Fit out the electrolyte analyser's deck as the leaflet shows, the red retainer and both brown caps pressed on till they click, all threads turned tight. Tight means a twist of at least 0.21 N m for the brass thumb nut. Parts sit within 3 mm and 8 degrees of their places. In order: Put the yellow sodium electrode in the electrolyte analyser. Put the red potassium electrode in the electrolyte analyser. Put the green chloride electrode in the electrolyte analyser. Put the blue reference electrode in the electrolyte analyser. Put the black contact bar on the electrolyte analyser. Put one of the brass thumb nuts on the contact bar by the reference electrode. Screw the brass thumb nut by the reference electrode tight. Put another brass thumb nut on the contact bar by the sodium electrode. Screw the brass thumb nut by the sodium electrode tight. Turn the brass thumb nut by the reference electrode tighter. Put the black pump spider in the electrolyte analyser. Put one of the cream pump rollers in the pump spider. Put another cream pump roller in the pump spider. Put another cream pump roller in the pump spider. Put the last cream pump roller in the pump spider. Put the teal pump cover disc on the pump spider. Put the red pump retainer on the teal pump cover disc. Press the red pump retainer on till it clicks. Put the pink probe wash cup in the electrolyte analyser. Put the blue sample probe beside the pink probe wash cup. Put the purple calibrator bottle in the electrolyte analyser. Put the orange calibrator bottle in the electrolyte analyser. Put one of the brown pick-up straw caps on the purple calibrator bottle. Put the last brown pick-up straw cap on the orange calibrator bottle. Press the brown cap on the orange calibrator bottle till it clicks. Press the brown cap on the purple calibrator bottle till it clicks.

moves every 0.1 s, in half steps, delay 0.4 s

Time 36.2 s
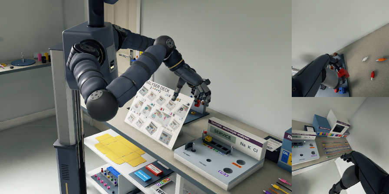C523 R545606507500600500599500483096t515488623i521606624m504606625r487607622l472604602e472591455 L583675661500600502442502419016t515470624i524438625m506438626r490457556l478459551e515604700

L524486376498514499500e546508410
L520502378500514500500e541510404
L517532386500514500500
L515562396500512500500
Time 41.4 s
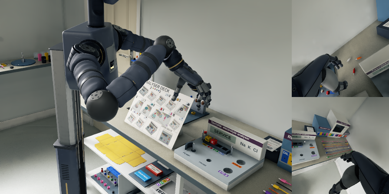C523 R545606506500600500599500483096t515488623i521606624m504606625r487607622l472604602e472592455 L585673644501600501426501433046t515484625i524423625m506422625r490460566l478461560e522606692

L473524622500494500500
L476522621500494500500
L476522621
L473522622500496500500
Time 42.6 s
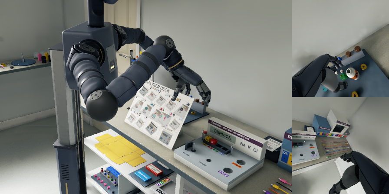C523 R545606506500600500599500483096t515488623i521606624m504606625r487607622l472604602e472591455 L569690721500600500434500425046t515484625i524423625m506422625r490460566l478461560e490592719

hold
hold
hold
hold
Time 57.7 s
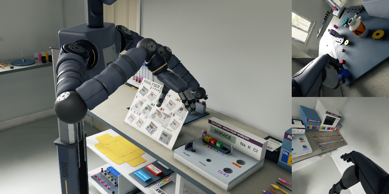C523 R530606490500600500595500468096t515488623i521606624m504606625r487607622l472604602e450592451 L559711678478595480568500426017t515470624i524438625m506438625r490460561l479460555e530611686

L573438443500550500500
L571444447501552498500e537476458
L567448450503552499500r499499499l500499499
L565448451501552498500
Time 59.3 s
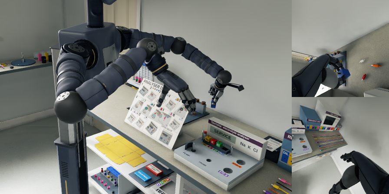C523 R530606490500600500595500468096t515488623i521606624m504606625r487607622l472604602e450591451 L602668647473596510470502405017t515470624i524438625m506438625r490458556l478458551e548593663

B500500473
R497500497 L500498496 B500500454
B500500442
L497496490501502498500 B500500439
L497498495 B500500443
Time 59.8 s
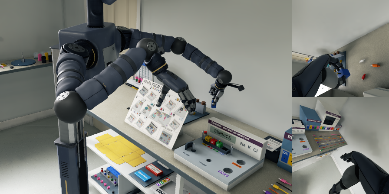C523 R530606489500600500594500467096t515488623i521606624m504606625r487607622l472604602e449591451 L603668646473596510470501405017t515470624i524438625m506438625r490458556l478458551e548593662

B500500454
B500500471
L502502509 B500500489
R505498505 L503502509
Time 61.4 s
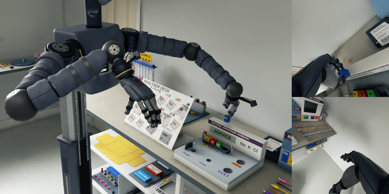C523 R502606469500600500583500445096t515488623i521606624m504606625r487607622l472604602e414591452 L611668602477596517446501416017t515470624i524438625m506438625r490458556l478458551e563593632

L490588455500518498500e482546442
L494572475498510500500
L498548489498504500500
L499530496
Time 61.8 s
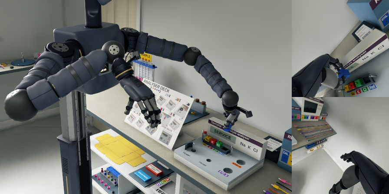C523 R502606469500600500583500445096t515488623i521606624m504606625r487607622l472604602e414591452 L609677588480596521431501427016t515470624i524439625m506438625r490457556l478458551e562598622

L500512500
L500504502
hold
hold
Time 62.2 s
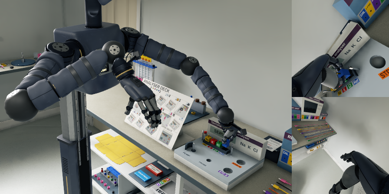C523 R502606469500600500583500445096t515488623i521606624m504606625r487607622l472604602e414591452 L607693581482596522425501434016t515470624i524439625m506438625r490457556l478458551e558607613

hold
L500500500502498500500
L502504500502496500500
L500508500
L500510500
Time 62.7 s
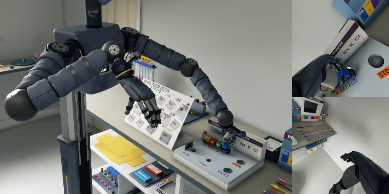C523 R502606469500600500583500445096t515488623i521606624m504606625r487607622l472604602e414591452 L607695581483596522425502434016t515470624i524439625m506438625r490457556l478458551e557608612

L500510502
L500510502
L500512500
L500512500
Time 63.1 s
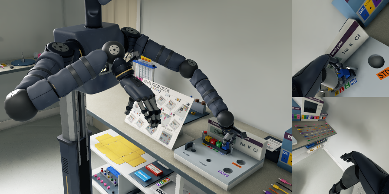C523 R502606469500600500583500445096t515488623i521606624m504606625r487607622l472604602e414591452 L607696581482596522426502433016t515470624i524439625m506438625r490457556l478458551e557609610

L500510500
L500508500
L500508500
hold
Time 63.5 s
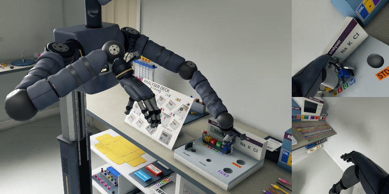C523 R502606469500600500583500445096t515488623i521606624m504606625r487607622l472604602e414591452 L608699581482596522426502433016t515470624i524439625m506438625r490457556l478458551e556611609

hold
hold
Lt502484495i498508497m500508497
L500500500t501495499i499503499m500503499
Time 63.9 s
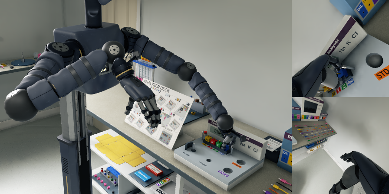C523 R502606469500600500583500445096t515488623i521606624m504606625r487607622l472604602e414591452 L608700581482596523426502433016t515470624i524439625m506438625r490457556l478458551e555612608

Lt500501500i500499500m500499500
L500496500t500502500i501498500m500498500
L500486500t500502500i501496500m500496500
L500470500t500503500i500496500m500496500
L500448502t500511500i500488500m500488500r500501502l500501504
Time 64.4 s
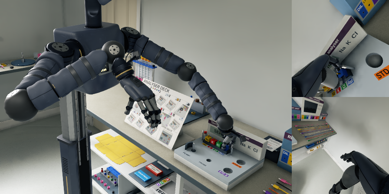C523 R502606469500600500583500445096t515488623i521606624m504606625r487607622l472604602e414591452 L608700581482596522426502433017t515471624i523438625m506438625r490457556l478458551e555612608

L500430500t500511500i500487500m500488500r500502506l500501503e523452531
L500414500i500490500r500501504l501502506e525444531
L500410502m500496500l501500503
L500424502r500500502l500500503
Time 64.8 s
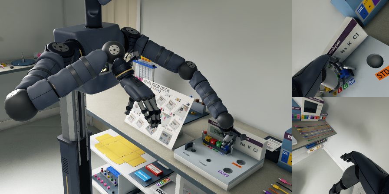C523 R502606469500600500583500445096t515488623i521606624m504606625r487607622l472604602e414591452 L608697581482596522426502433024t515473625i524435625m506434625r490457556l478458551e556610610

L500444500l500500502
L500470500r500500502
Lr500500502
Lr500500502l501500501
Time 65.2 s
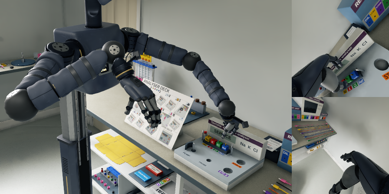C523 R502606469500600500583500445096t515488623i521606624m504606625r487607622l472604602e414591452 L608683581483596522426502433046t515484625i524422625m506423625r490459561l478460556e561600617

Lr500500502
B500500499
Lr500501501l500501501 B500500490
Lr500501501 B500500473
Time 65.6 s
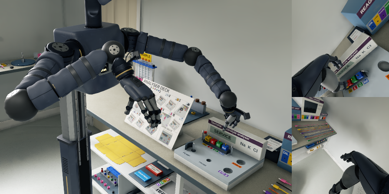C523 R502606469500600500583500445096t515488623i521606624m504606625r487607622l472604602e414591452 L608673581482596522426502433048t515485625i524422625m506422625r490459564l478460558e562596620

R496500497 L499500496 B500500455
B500500442
B500500437
L496498496 B500500439
B500500449
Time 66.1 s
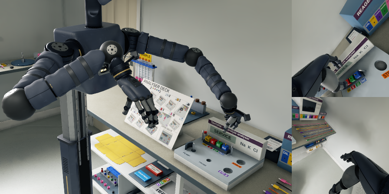C523 R498606468500600500582500442096t515488623i521606624m504606625r487607622l472604602e410591452 L608673576483596523424502435048t515485625i524422625m506422625r490460566l478461560e563596615

L502500506 B500500464
B500500483
B492500496
R506500503 L504500504 B478500501
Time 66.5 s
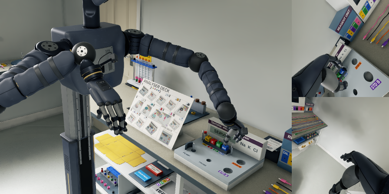C523 R478606458500600500572500430096t515488623i521606624m504606625r487607622l472604602e386591459 L603673549487596525415502448048t515485625i524422625m506422625r490460566l478461560e565596592

L499498506 B465500501
B461500500
B467500500
L494494505500500500500 B482500500
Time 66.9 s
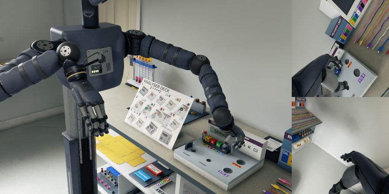C523 R466606456500600500565500424096t515488623i521606624m504606625r487607622l472604602e376591464 L598673534489596527410502456048t515485625i524422625m506422625r490460566l478461560e564596584

R507504491 B495500506
B501500520
L515514489 B502500538
R508500501 L504502506 B501500553
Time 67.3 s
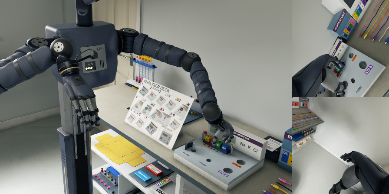C523 R455606469500600500565500424096t515488623i521606624m504606625r487607622l472604602e367591474 L588672547489596526411502455048t515485625i524422625m506422625r490460566l478461560e555596596

B500500563
L494492518 B499500569
B499500570
B500500566
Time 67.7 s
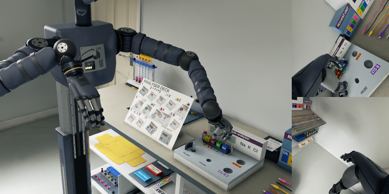C523 R460607468500600500568500426096t515488623i521606624m504606625r487607622l472604602e373591472 L590673552488596527412502452048t515485625i524422625m506422625r490460566l478461560e554596603

B501500558
B500500547
L496498499 B500500532
L494496500 B500500515
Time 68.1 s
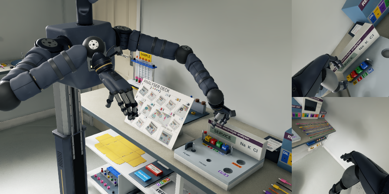C523 R487605482500600500582500443096t515488623i521606624m504606625r487607622l472604602e400591465 L596672591482596523424502434048t515485625i524422625m506422625r490460566l478461560e552596629

R492498500 L495496496
hold
hold
R501500498
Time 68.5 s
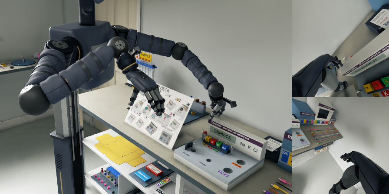C523 R506606491500600500589500455096t515488623i521606624m504606625r487607622l472604602e420592463 L597673615479596520435502424048t515485625i524422625m506422625r490460566l478461560e547596647

hold
hold
hold
hold
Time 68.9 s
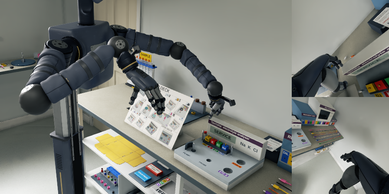C523 R505606491500600500590500456096t515488623i521606624m504606625r487607622l472604602e421591463 L596673615479596520435502424048t515485625i524422625m506422625r490460566l478461560e546596647

hold
hold
hold
Le493526508
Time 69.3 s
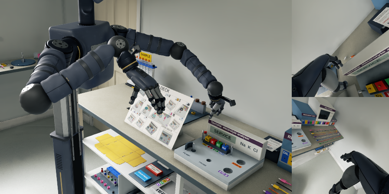C523 R505606491500600500590500455096t515488623i521606624m504606625r487607622l472604602e421591463 L596673615479596520435502424048t515485625i524422625m506422625r490460566l478461560e546596647

Le491542510
Le486546510
Le486546506
Le484546503
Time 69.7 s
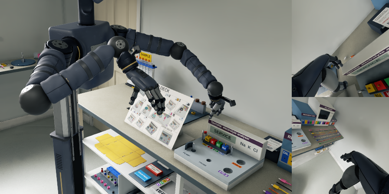C523 R505606491500600500590500455096t515488623i521606624m504606625r487607622l472604602e421591463 L596673615479596520435502424048t515485625i524422625m506422625r490460566l478461560e546596647

Le483546501
Le482544498
Le481542494
Le480542492
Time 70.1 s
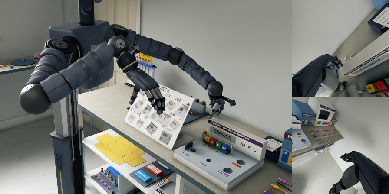C523 R505606491500600500590500455096t515488623i521606624m504606625r487607622l472604602e421591463 L596673615479596520435502424048t515485625i524422625m506422625r490460566l478461560e544605649

Le478542489
Le479540487
Le478538483
Le477538480
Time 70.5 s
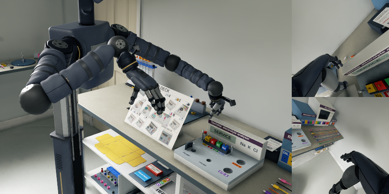C523 R505606491500600500590500455096t515488623i521606624m504606625r487607622l472604602e421591463 L596673615479596520435502424048t515485625i524422625m506422625r490460566l478461560e540614649

Le476536478
Le474534475
Le481524479
hold
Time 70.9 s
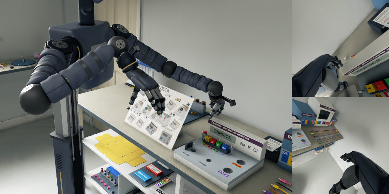C523 R505606491500600500590500455096t515488623i521606624m504606625r487607622l472604602e421591463 L596673615479596520435502424048t515485625i524422625m506422625r490460566l478461560e535623646

hold
hold
L507494517
L516492536
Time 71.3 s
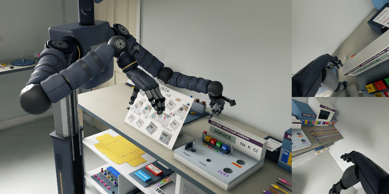C523 R505606491500600500590500455096t515488623i521606624m504606625r487607622l472604602e421591463 L596673615479596520435501424048t515485625i524422625m506422625r490460566l478461560e531630641

L526494565499502497500
L533500590497502497500
L538504612497502497500
L539508625497502497500
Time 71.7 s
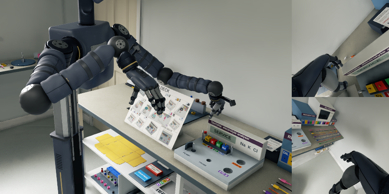C523 R505606491500600500590500455096t515488623i521606624m504606625r487607622l472604602e421591463 L596673615479596520435502424048t515485625i524422625m506422625r490460566l478461560e531630642

L535512630495502496500
L526514632495504494500
L520514632495504494500e477488587
L513516634495504494500
